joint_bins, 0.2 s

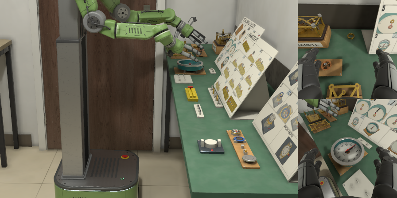R joints 2 -48 59 78 72 -72 38, 451 -38 102, 50 67 -55, 81 -59 0, 126, tips 18 -80 143, 18 79 143, -18 79 143, -18 -79 143. L joints 25 -29 56 62 46 -50 61, 591 328 95, 82 -3 -57, -4 -100 0, 126, tips 18 79 144, 18 -79 144, -18 -79 144, -18 79 144. Torso joints 791. Base. Camera 268 -2130 587, 0 94 -33, 100 0 2

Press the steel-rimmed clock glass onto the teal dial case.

done
